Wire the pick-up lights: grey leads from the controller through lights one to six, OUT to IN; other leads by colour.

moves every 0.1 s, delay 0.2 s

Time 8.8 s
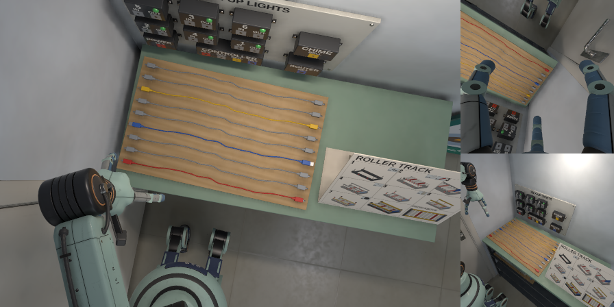C585 R443690246500600500402500519142t500418647i571541647m429541647e467632162

hold
B501498500
B503492500
B505484501
B507477501
B509471501
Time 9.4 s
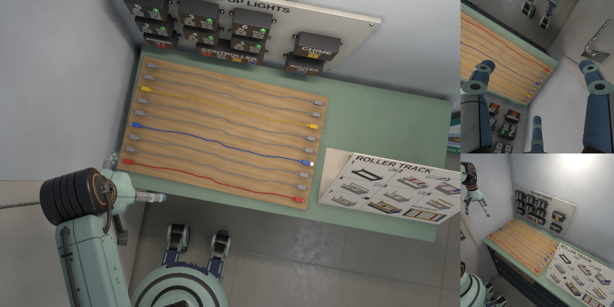C585 R445690247501600500402501519142t500418647i571541647m429541647e469632162

B510469502
B510469502
B509472501
B507477501
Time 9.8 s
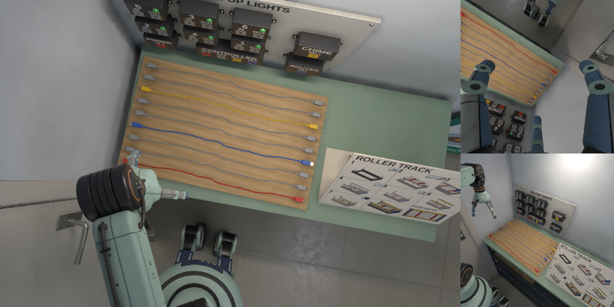C585 R458690248500600500402500518142t500418647i571541647m429541647e481632164

B505484501
B503491500
hold
hold
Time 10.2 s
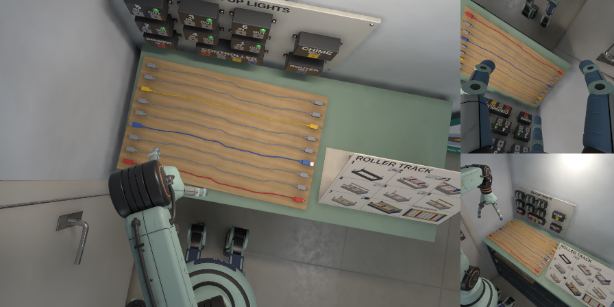C585 R468690249500600500402500518142t500418647i571541647m429541647e492632165

hold
hold
hold
hold
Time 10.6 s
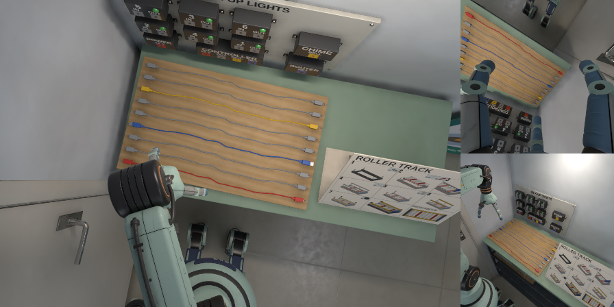C585 R467690249500600500402500518142t500418647i571541647m429541647e492632165

hold
R498507511499503503500t500505500i495497500m505497500
R497515522499507506500t500512500i490494500m510494500
R496520530498509508500i490494500m510494500
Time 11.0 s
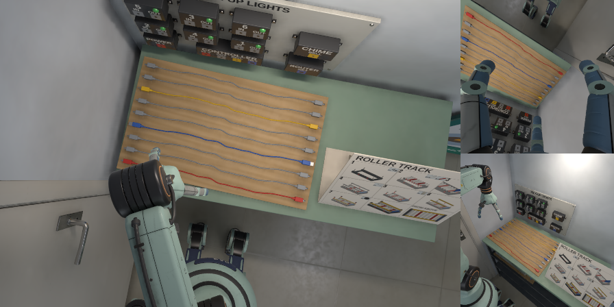C585 R467691250500600500402500519142t500418647i571541647m429541647e492632165

R495522532498509508500t500510499i491495499m509495499
R495522533498509508500t500506500i491495500m509495500
R495522533499510509500t500505500i490495500m510495500
R495523533499510509500t500505500i490494500m510494500
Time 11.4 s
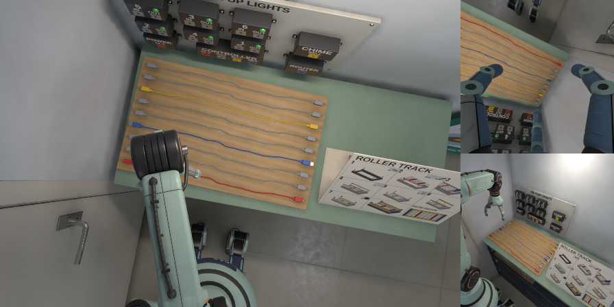C585 R465700263488599497406490531119t500432647i558534647m442534647e489633176

R494523532498510509500t500507500i490494500m510494500
R494523532498510509500t500508500i490494500m510494500
R495523532499509509500t500508500i490494500m510494500
R495523531499509509500t500508500i490494500m510494500
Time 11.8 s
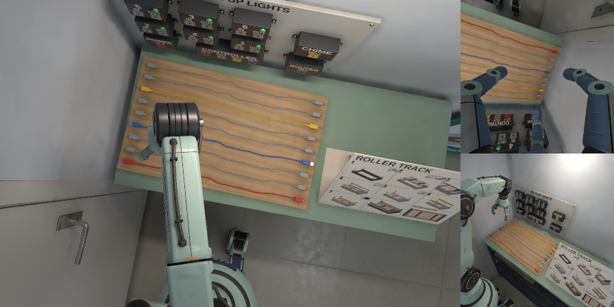C585 R462710277475597497414479546096t500439647i547527647m453527647e488637191

R495523531499510509500t500508500i490494500m510494500
R495523531498510509500t500509500i489494500m511494500
R495524532498510509500t500510500i489494500m511494500
R496525531499510509500t500512500i489494500m511494500
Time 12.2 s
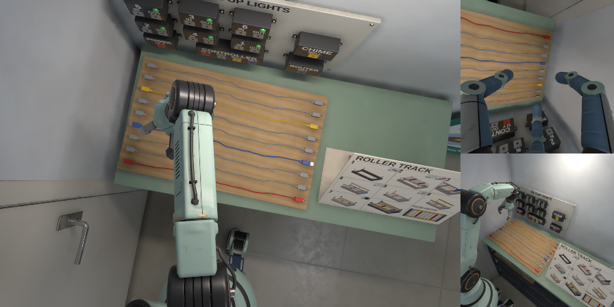C585 R460720291462592499425469558072t500449647i535520647m465520647e488643204

R495525530499510509500t500512500i489494500m511494500
R495525530498510509500t500512500i493496500m507496500
R495525530498510509500t500512500i495497500m505497500
R495526530499510509500t500512500i496498500m504498500
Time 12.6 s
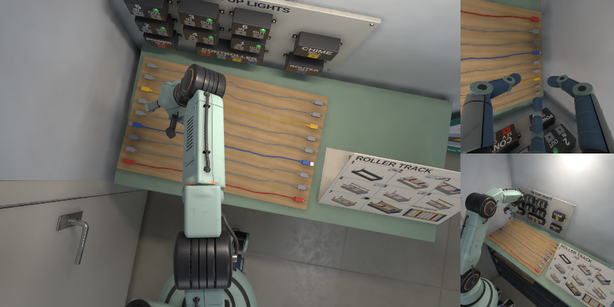C585 R457731304450586502439463570044t500463647i523513647m477513647e490652217

R495526530499510509500t500502499i497498499m503498499
R496526529499509509500t500506498i489494496m511494496
R496527529499510509500t500502500i497498499m503498499
R495526529498510509500t500510498i491495496m509495496
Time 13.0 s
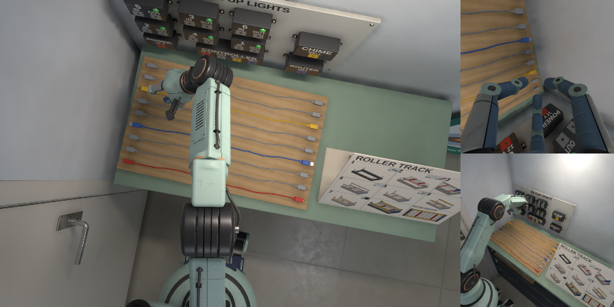C585 R455742317439579508455458579030t500473646i518511647m482511647e491663228

R495527529498510509500t500502501i505502502m495503502
R495527529499510509500t500502499i499499499m501499499
R495527529499510509500t500499501i506503502m494503502
R495527528498510509500t500500501
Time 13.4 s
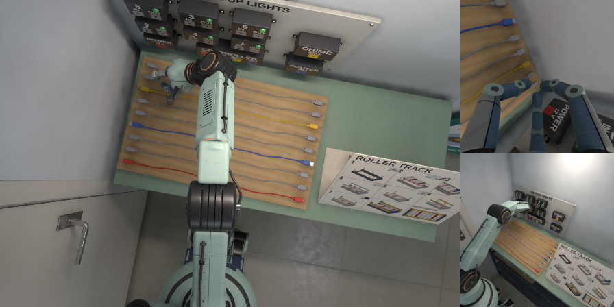C585 R453752329432572514471456585015t500480645i512507644m488507644e493676238

R494528527498510509500m496502502
R491529524499510509500
R489529520499510509500i501501501
R488525514499508508500
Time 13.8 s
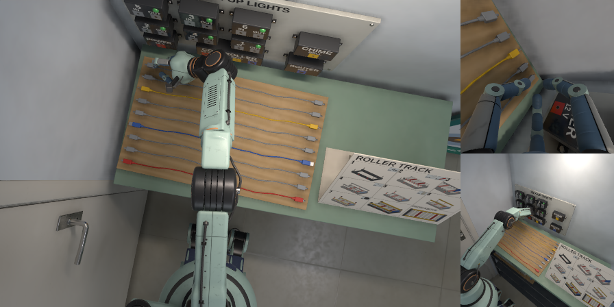C585 R450766343425562523492456590024t500479647i517510646m483510646e493692246

R489519508499506506500
R494510504500504503500
R498503501500502501500
hold
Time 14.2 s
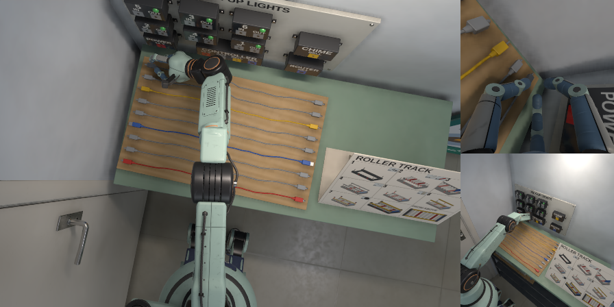C585 R445775348422555530506458591025t500479647i518511647m482510647e492704250

R500500500
R499501500
R494506502
R488511503
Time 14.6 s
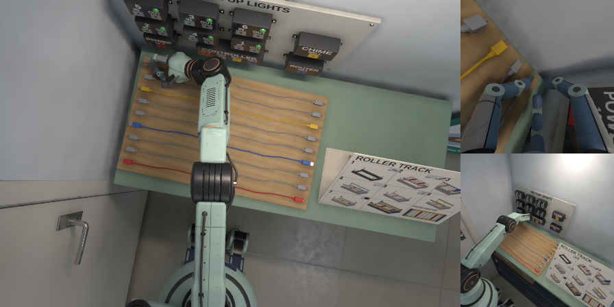C585 R445775348422554531507458591025t500479647i518511647m482510647e492704250

R487515503
R489514503
R494511502
R497508501
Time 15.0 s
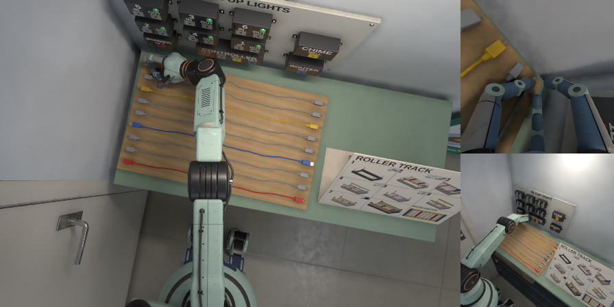C585 R441780349422555531507458591025t500479647i518511647m482510647e490708251

R499505500
hold
hold
Rt500499500
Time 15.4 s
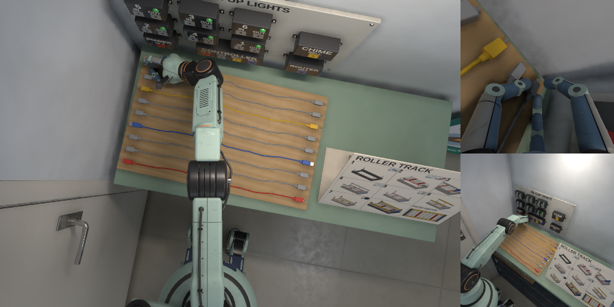C585 R439783350422554531507458591025t500480646i518511647m482511647e489712251

hold
hold
hold
Rt500498501
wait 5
Rt500504501i495497500m505497500
Rt500504500
Rt500505500
Rt500502499i499499499m502499499
Rt500506497i493496496m507495496
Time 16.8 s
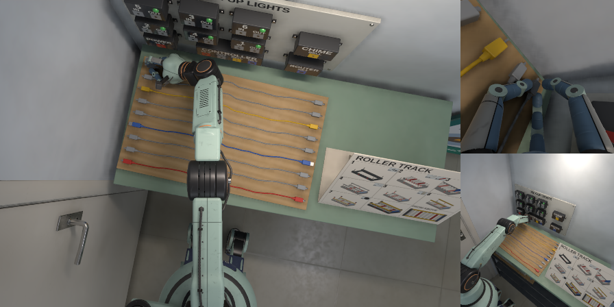C585 R439783350422554531507458591018t500483647i515508647m485509647e489712251

Rt500510495i488493493m513492492
R500498500t500507497i492495496m510493495
R501494500t500507497m507493496
R503490500t500507497i499499500m506491496
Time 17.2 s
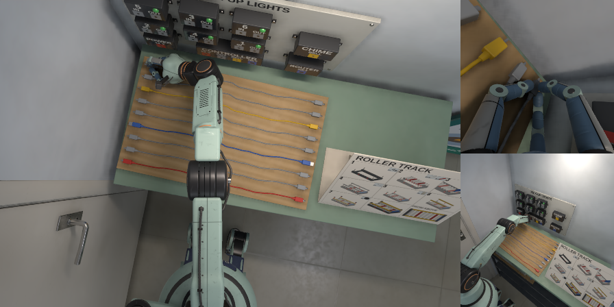C585 R439783350422554531507458591010t500485646i509505644m488509646e489712251

R504487499500499500500t500509496i497499498m508489494
R503488499t500511495i495497497m510488493
R502493500
Ri496498498
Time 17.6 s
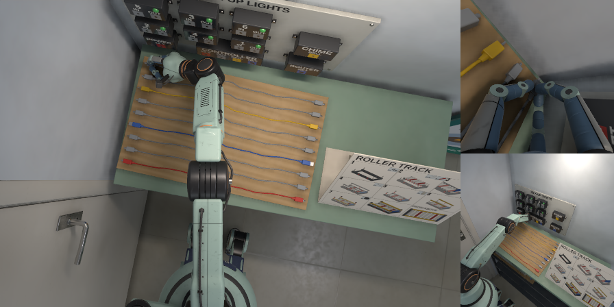C585 R440779349422554531506458591006t500485646i504502642m489509646e489709251

Rm510488492
hold
R503498498
R509493496499501499500m510487492
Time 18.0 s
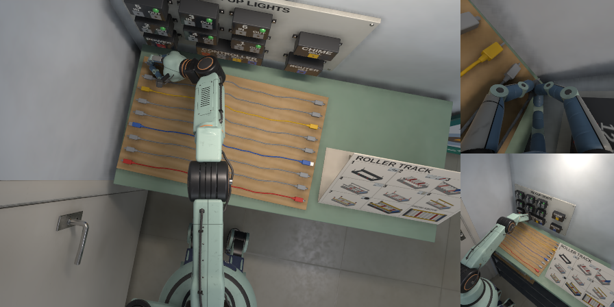C585 R440778350422554530506458591005t500485646i503502641m489509646e490708251

R512489495497503498500
R510490494495507496500
R508492493492510494500m509486492
R509491491490512493500
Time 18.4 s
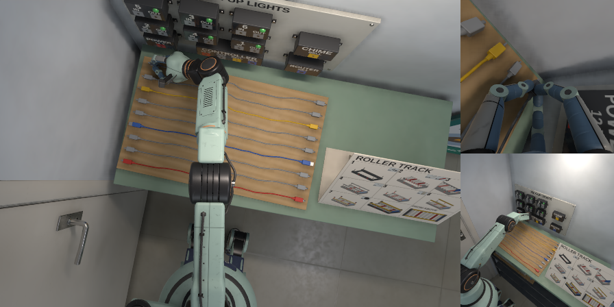C585 R444775348424557532509461592005t500485646i503502641m489508646e491703250

R510490490490513493500t500513493i496498497m511485491
R511490489491514493500t500513494i497499498m511486492
R511490488492515493500t500514493i496498497m513485490
R510489488493515493500t500516491i495497496m515484488
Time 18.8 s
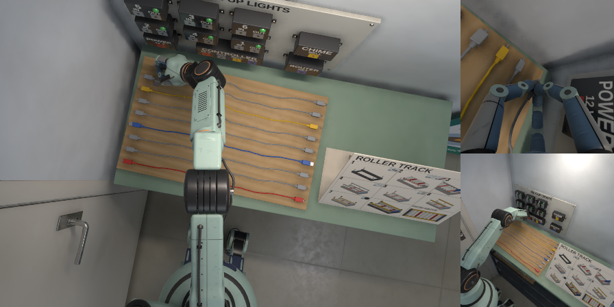C585 R449771344436568536523472593005t500485646i502501640m488507646e490689245

R510490487494516493500i494496496m516483487
R511490487495517494500t500515492i497498498m513484489
R511489487496517495500t500515492i496497498m515483488
R512490486498517495500t500516491i495497497m516482487
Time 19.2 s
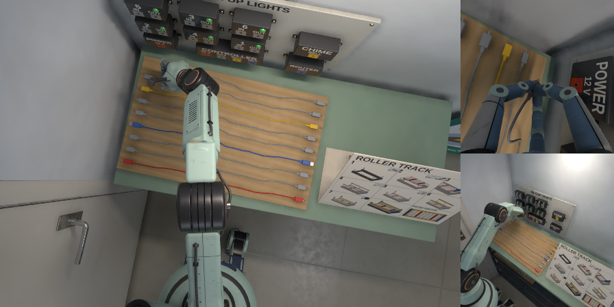C585 R454767339453577543542477588004t500485646i501501640m488507646e488675238

R513489485500518495500i496497497
R515488484501518496500t500515492i498499499m514483489
R516487483502517498500t499517491i496498497m516482487
R518488484503517499500
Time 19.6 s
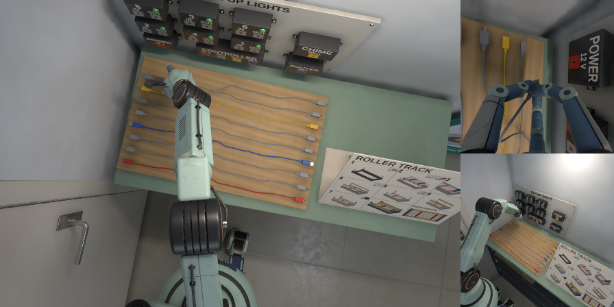C585 R460762333471580552562475574004t500485646i501501640m488507646e486664230

R518490485504516500500i497498498
R517491487506515502500t499513494i502501502m511485491
R517493488506515502500t499513493m512485490
R515496490505513503500t499513493i503502502m511485491
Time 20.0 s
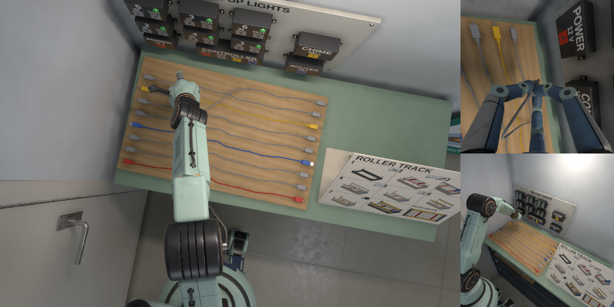C585 R468756327485577562578471555004t500485646i501501640m487507646e485655221

R512497493505510504500t499513493i502501501
R513498494507510505500t500510495i501500500m509491494
R515498493509510507500t500508496i501500500m508492495
R515498494509511509500
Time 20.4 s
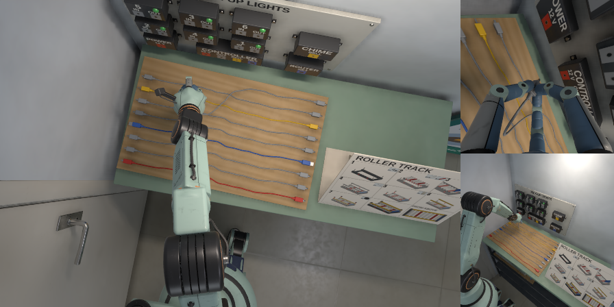C585 R474754323494571571588471537006t500485646i504502642m487507646e486651215

R516500497508511509500t500509496
R515502499508510510500
R514503500509508512500
R515504502509508513500
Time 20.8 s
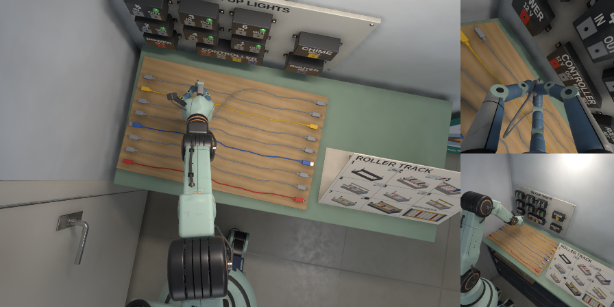C585 R480753322496560580596480519006t500485646i504502642m488508646e488649214

R516506503508507514500
R517507506508506515500
R516508507508505515500m508490495
R515508509508504516500m507490495
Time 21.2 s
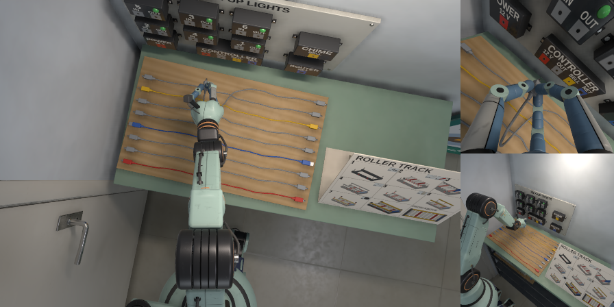C585 R487755323494549587600499507006t500485646i504502642m488508646e491652217

R514507510507503516500
R514507515505502512500
R514508523503501506500
R512508525
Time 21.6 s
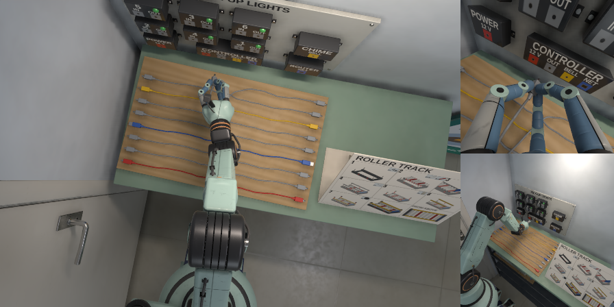C585 R493757327489537592598522503006t500485646i504502642m488508646e495658224

R507506523
R504503514t500509495i499500499m508489494
R502501505t500508496i500501500m507490495
hold
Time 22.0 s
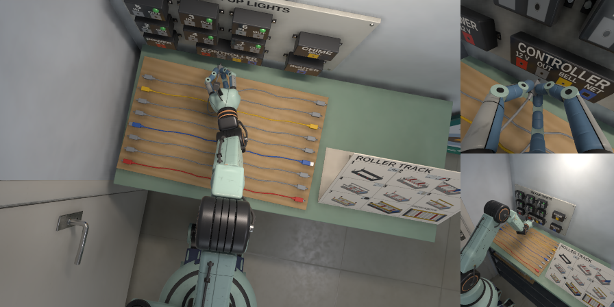C585 R497760337488535593597525503006t500485646i504502642m488508646e498665230

R500500500
hold
R499499502498500500500
R499498504496501501500
R499498506496501501500
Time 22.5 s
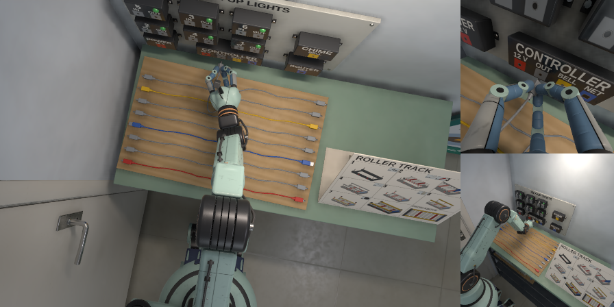C585 R497760338488536593597525502007t500485646i504503641m488508646e499666231

R499498506496500501500
R500498505
R501499504
R501500504
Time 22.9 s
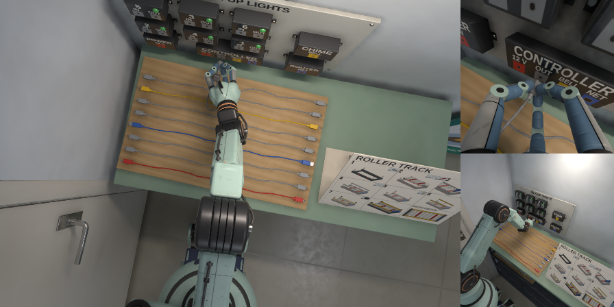C585 R497760340488541590596526500007t500485646i504503641m488508646e498665230

R500500503
R500500502
hold
Rt500509496i499499500m509489494
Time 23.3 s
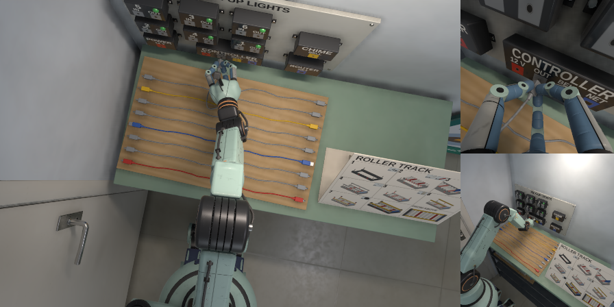C585 R497760341488541590596526500007t500485646i504503641m488508646e498666230

Rt500511494i497498498m511488492
Rt500513493i495496496m513486490
R501500503499500500500t499515492i493495495m515484489
R502500504498500500500t499516491i493496495m516483487
R502500505t499516491i493496495
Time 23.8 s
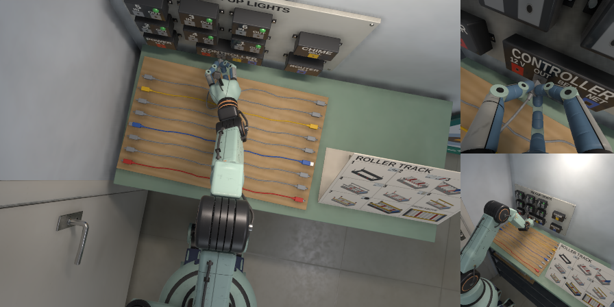C585 R497760342488541590596526500005t500486646i502502640m488508646e498666230

R501501506t499516491m517483487
R500502506t499516492m516483488
R500502507i494497496
R501501507
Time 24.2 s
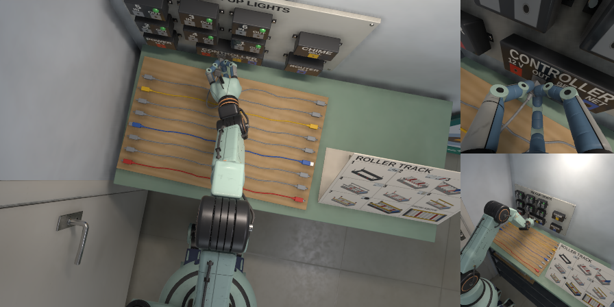C585 R498760343488543590596526500004t500486645i501501640m488507646e498666231

R501501508
hold
hold
hold
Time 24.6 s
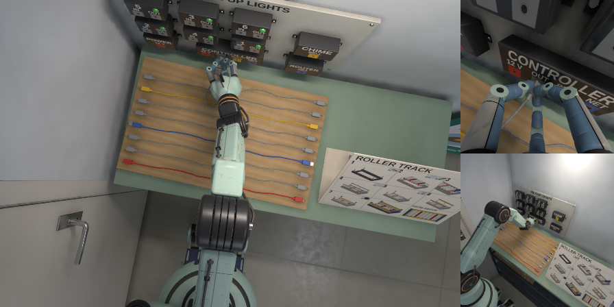C585 R498760344488543590596526500004t500486646i501501639m487507646e498667231

R500501501
R499500498
Rt499516491m517483487
Rt499514492i498499499m515485489
Rt499512494i501501501m512486491
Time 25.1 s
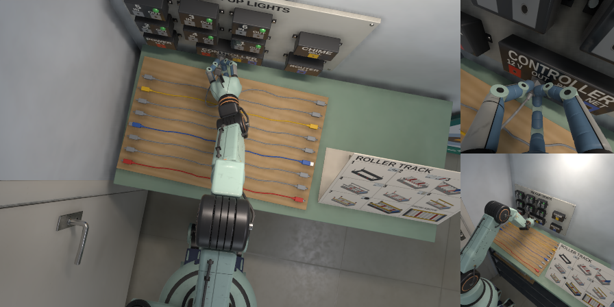C585 R498760343488543590596526500004t500486646i501501639m487507646e498666231

Rt499512494
Rt499512494
R500500499t499512494
Rt500506497m506493496
R500500500t500500499m500499500
R500499499t500498500i502501500m498501500
R501497495t500496500i504502500m496502500
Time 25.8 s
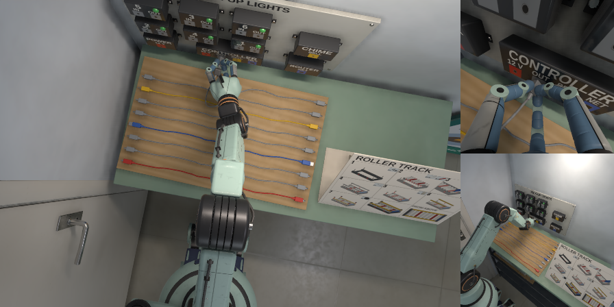C585 R498760343488543590596526500005t500486646i502502640m488508646e498666231

R501495489t500496500
R501493482
R501492476i505503502m498500500
R501492471i508504504
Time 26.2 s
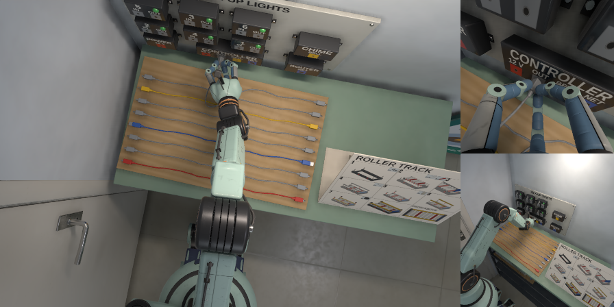C585 R498759342488543590596526500011t500482646i504503640m485510646e498664229

R503494472499503502500i510505505
R507497480498508504500t500499500i508504504
R511500486498513505500t500499501i506503503
R513502487498516506500
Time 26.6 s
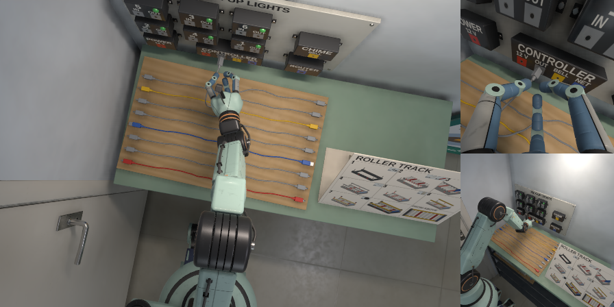C585 R499755329490543590596527498019t500480646i512507643m483510646e498657223

R514501486498517507500m499500500
R515501485498517507500
R515501485498517507500
R516501485498517507500
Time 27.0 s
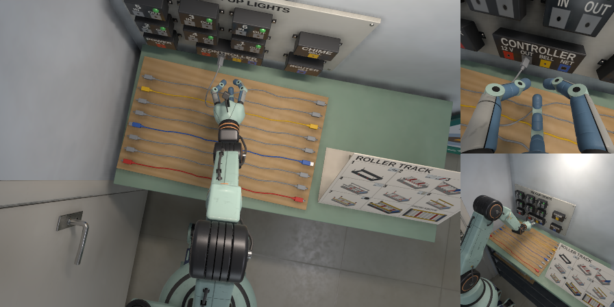C585 R504756324503545589592534479024t500479647i517510646m483510646e496654219

R517501486499518507500
R517501487499518507500
R517502488499518507500
R516502489500517507500
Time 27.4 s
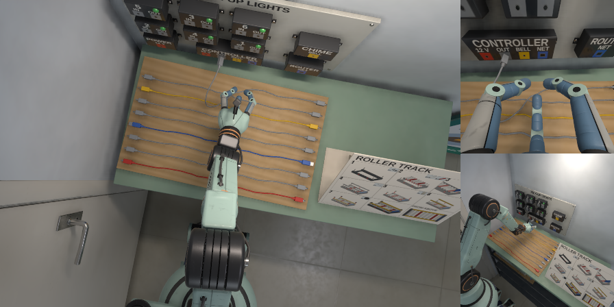C585 R511756317521549585579543456025t500479647i517510646m482510646e495652217

R517502490500517507500
R517502491500518507500
R517502493501518507500
R517502495501517506500
